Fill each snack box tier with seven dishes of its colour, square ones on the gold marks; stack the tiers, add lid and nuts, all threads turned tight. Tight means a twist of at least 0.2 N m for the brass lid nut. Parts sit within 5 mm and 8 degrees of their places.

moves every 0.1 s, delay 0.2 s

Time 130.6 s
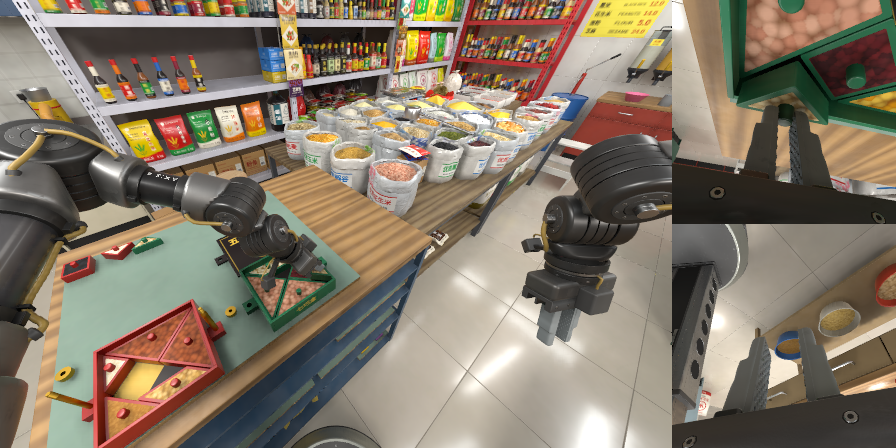C541 R592603292507591460599500517024e633516285 L487624349541585533437500578011e402538326

L499510500
L500508500
L500505500
L500502499
hold
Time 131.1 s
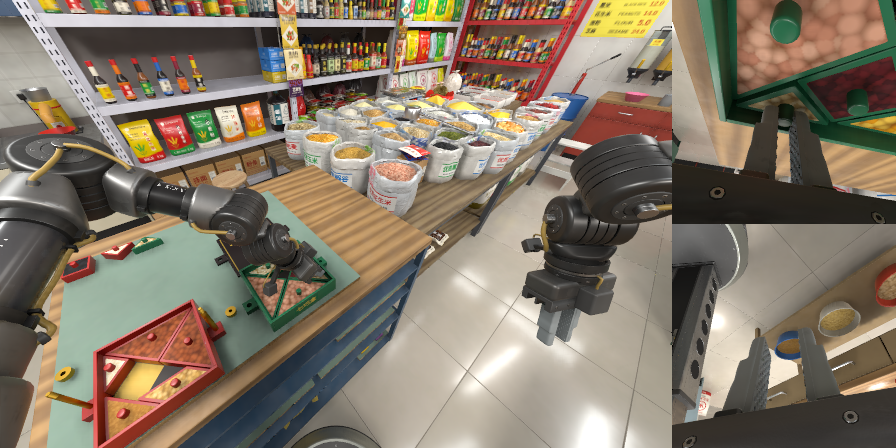C541 R593603292507591460599500517024e633516285 L486629349541585533437500578011e402543327

hold
L500500500
hold
L500500500500500500513
hold
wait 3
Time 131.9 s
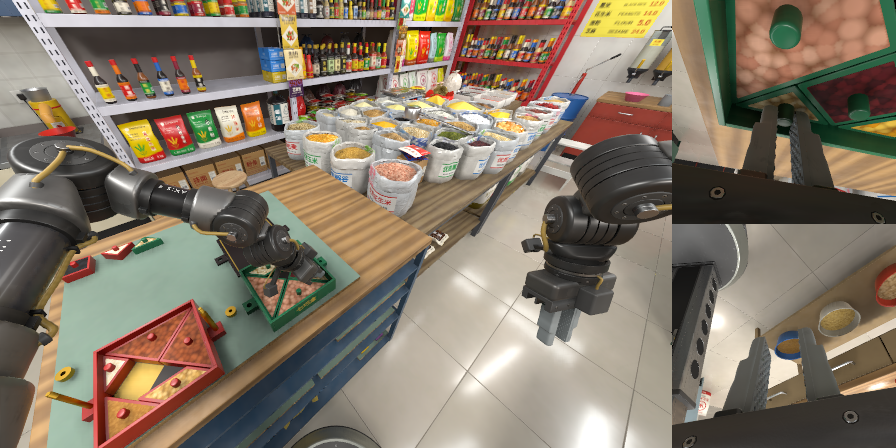C541 R593604292507591460599500517024e633516285 L487630349541585533437500578013e402543327

hold
L500494500
L499487500
L495482501499500501500
L488481502499499501500
L474488506499497501500
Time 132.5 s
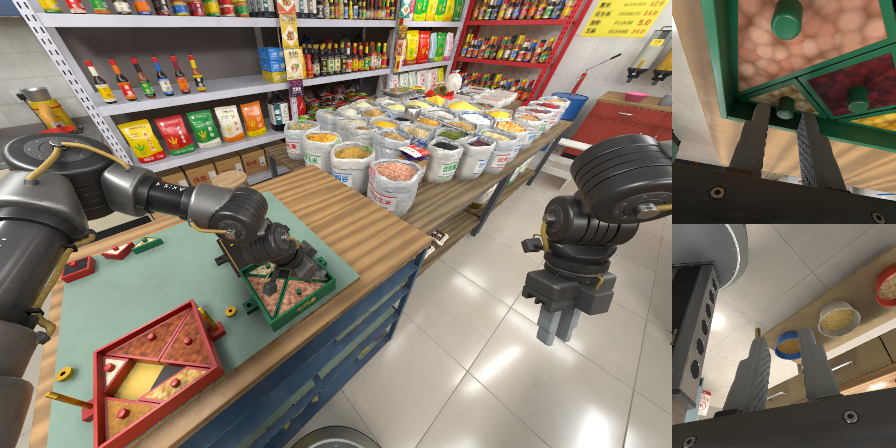C541 R593604292507591460599500517024e633516285 L486627349541585533437500578024e401541326

L460496509499496501500e469493485
L448500512498495502500
L442500514498494502500
L438501515497493503500
L438500514497494503500
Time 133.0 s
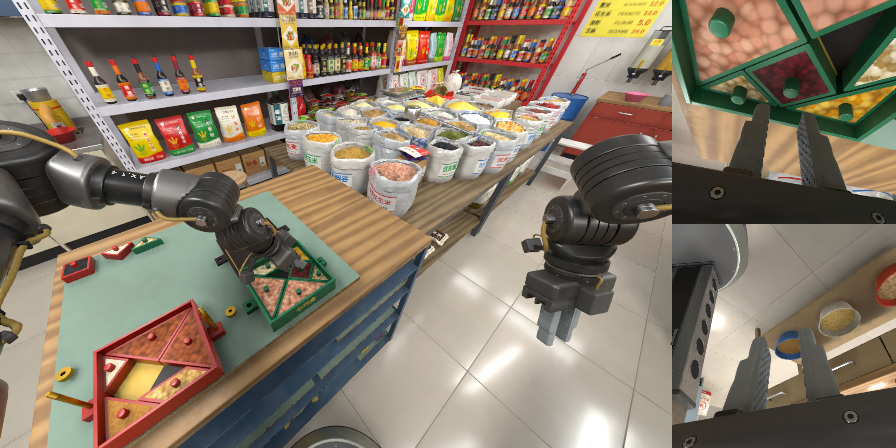C541 R592604292507591460599500517024e633516285 L473622352538586534434500575024e389536320

L439500514497494503500e468499475
L438501514497494503500e471498475
L439500514497494503500e475501477
L440500514497493503500e479501479
L439501514497493503500e483500482
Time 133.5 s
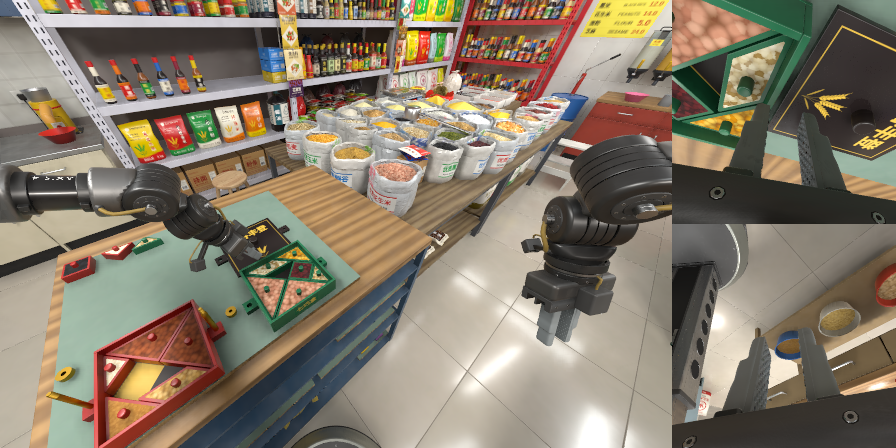C541 R593604292507591460599500517024e633516285 L441623360530590533426500567024e369537307

L439501514497494503500e487499485
L439500514497494503500
L439500514497493503500
L440500515497493502500
L439500514497494502500e497506498
